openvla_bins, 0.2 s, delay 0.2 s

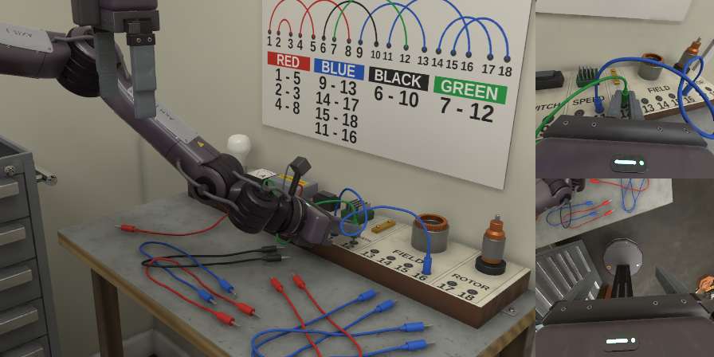R -156 -91 641, 0 94 34, 52 29 -80, 110. L 151 90 1050, 84 20 50, 43 31 -85, 12. Base. Camera 512, 0 -94 -34

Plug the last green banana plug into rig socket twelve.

128 128 128 128 128 128 255 128 131 130 129 129 128 0 128 128 128
